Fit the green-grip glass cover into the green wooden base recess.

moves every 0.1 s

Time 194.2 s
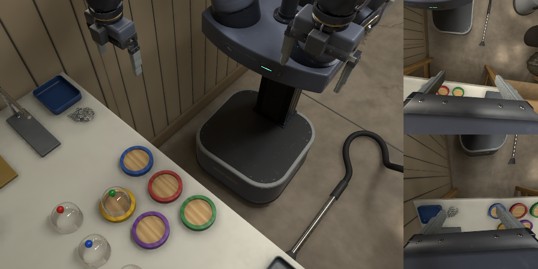C556 R451648401500600500578500438110e476567472 L555626369500600500578500438110e617556416

R500499501500500500460 L500499501
R501500495499500501460
R501502485498499501460
R500505471496498503460 L501500501
R499507456493497504460
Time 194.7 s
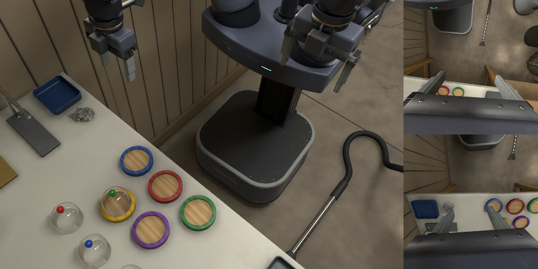C556 R451650392497600496579500439066e476569468 L555626369500600500578500437110e617556416

R500508448492497505471
R500508445492497506500
R500508445492496506500
R499508445491496505500
R499508446491497505500
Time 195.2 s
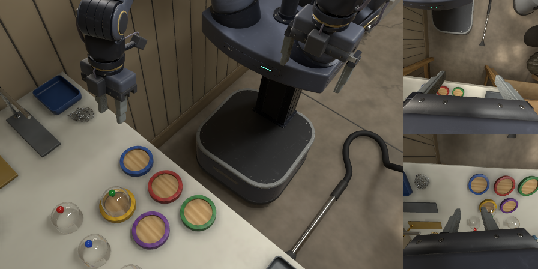C556 R450655362489598481583499444044e477581449 L555626369500600500578500438110e617556416

R500508446491497506500
R500510446491496506500
R499513448491496506500
R499520453492497505500 L500499501
R499528459492497505500
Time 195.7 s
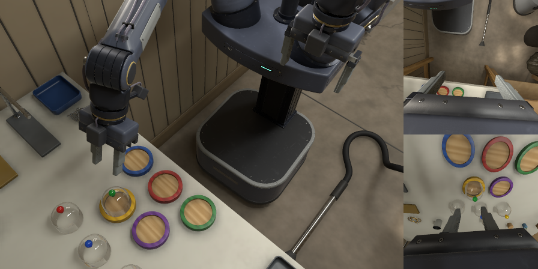C556 R450664334481592466587500450044e482601431 L556626369500600500578500438110e617556416

R499528473493497505500
R499521488494498503500
R499511497
R499504501
hold
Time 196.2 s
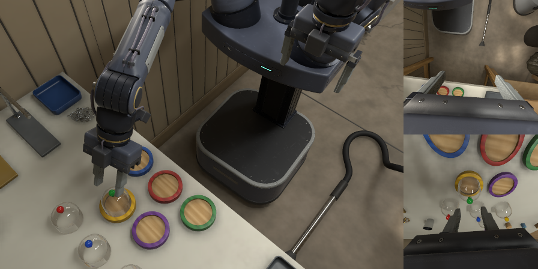C556 R450672328479589460588500452044e483609427 L556626369500600500578500438110e617556416

hold
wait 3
R500498502500500501500
R500498503
hold
hold
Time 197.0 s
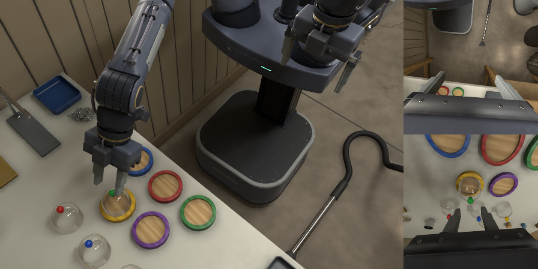C556 R450672329478589460588500452044e483608427 L556626369500600500578500438110e617556416

R500501501
R500506501
R500511501
R500514501
R501514501
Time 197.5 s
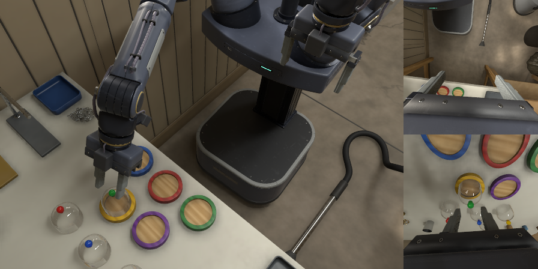C556 R450676328478589460588500452044e483610427 L556626369500600500578500438110e617556416

R501511502
R500507502
hold
hold
R501498501499500500465
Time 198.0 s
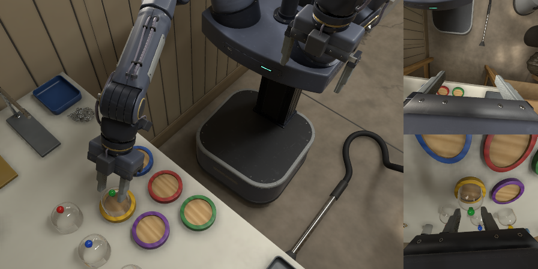C556 R450680329478589460588500452044e483611426 L556626369500600500578500438110e617556416

hold
R500499501
hold
hold
hold
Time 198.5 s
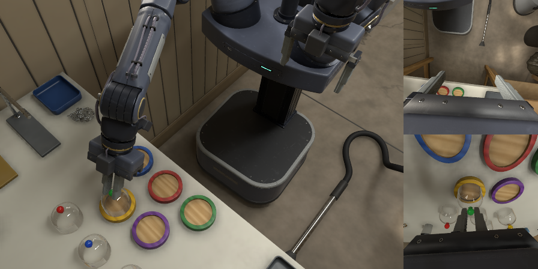C556 R450680328478589460588500452015e483611426 L556626369500600500578500438110e617556416

hold
R500495502500500500494
R500490502500500500504
R501482501
R501477501
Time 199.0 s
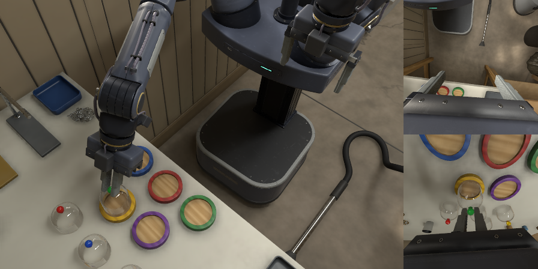C556 R450675328478589460588500452015e483609427 L556626369500600500578500438110e617556416

R500482501
hold
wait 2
R500499502
hold
hold
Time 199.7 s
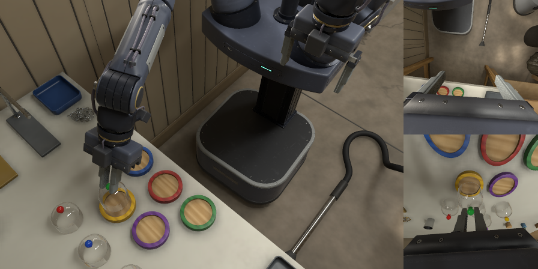C556 R450672328478589460588500452015e483608427 L556626369500600500578500438110e617556416

R507498501
R516496500
R528496498
R538498497
R543498497
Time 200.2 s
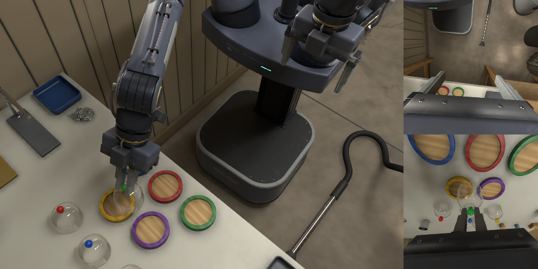C556 R462671327478589460588500452015e489603427 L556626369500600500578500438110e617556416

R543498498
R544499497
R543499497
R543500497
R542502498
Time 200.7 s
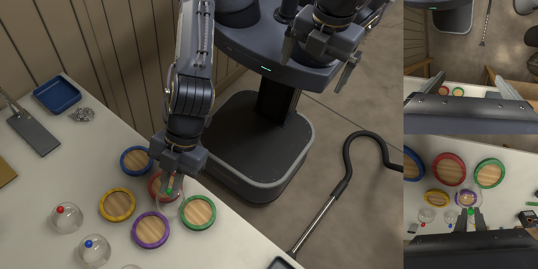C556 R485671325478589460588500452015e501600425 L556626368500600500578500438110e617556416

R536506498
R528510498
R517511499
R507509501
R502505502500500499500
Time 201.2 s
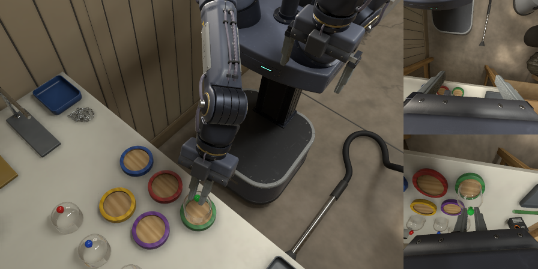C556 R498676323478589460588500452015e509602422 L556626368500600500578500438110e617556416

hold
hold
hold
R499500501
R499502500
R500504500
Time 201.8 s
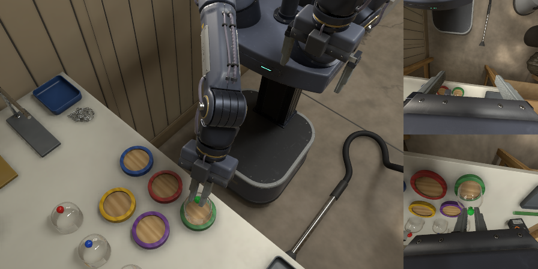C556 R498678323478589460588500452015e509603422 L556626368500600500578500438110e617556416

R500504501
R500504502
R500504502
R500504502
hold
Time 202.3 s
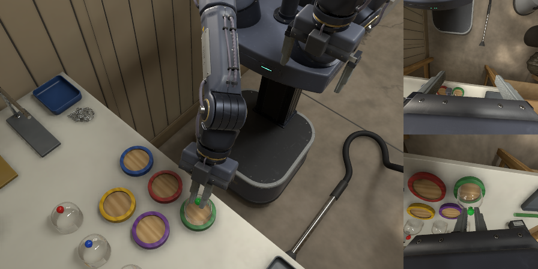C556 R498680323478589460588500452015e509604422 L556626369500600500578500438110e617556416

R500499501
hold
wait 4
R499499502500500500529
hold
hold
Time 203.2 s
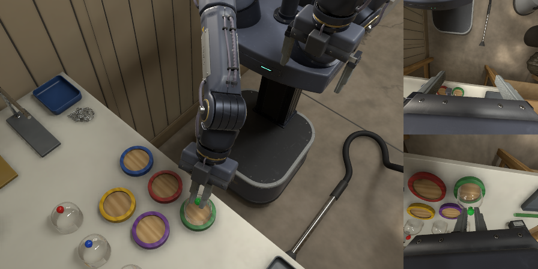C556 R498680323478589460588500452018e509604422 L556626368500600500578500438110e617556416

hold
hold
hold
R500497501
R500493501
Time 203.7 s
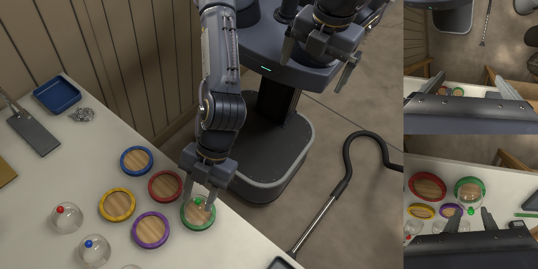C556 R498680323478589460588500452044e509604422 L556626368500600500578500438110e617556416

R500485502
R500474502
R500466501
R501463501
R501466502
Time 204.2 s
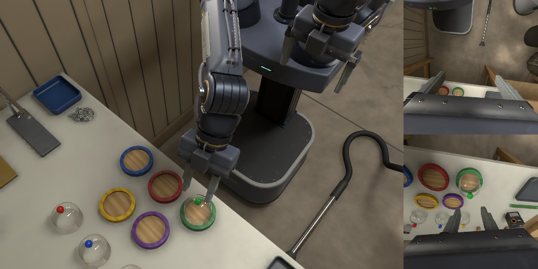C556 R498666323478589460588500452044e509598424 L556626369500600500578500438110e617556416

R500475502
R499483501
R500492501
R500497501
hold
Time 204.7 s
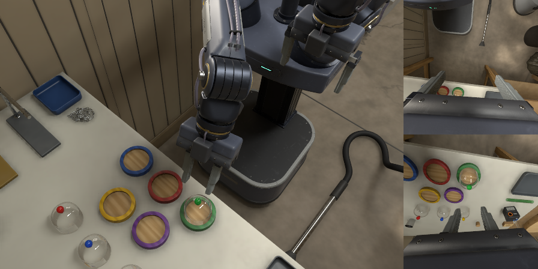C556 R498658323478589460588500452044e509597425 L556626368500600500578500438110e617556416

hold
hold
hold
hold
hold
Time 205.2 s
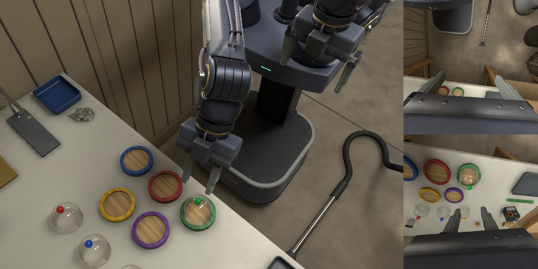C556 R498658323478589460588500452044e509597425 L556626368500600500578500438110e617556416

hold
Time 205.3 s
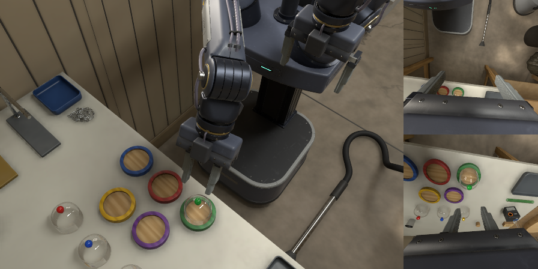C556 R498658323478589460588500452044e509597425 L556626368500600500578500438110e617556416

hold
hold
hold
hold
hold
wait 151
done
